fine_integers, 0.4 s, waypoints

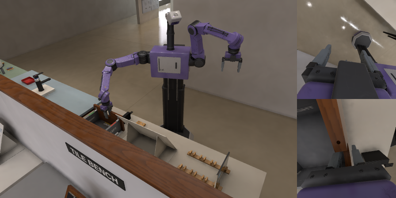R 521 -443 96, 0 0 -100, -94 34 0, 34. L 346 465 498, 0 0 -100, 0 -100 0, 94. Base. Camera 1714 300 1157, -79 -25 -56, -26 96 -6
52109,-44340,9615,17977,-25751,-5,3386,34602,46541,49799,-31411,3,0,9400,0,0,0

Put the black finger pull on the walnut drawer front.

51865,-43991,18503,19660,-24551,55,3386,34567,46562,49804,-31413,2,-29,9400,2,0,1
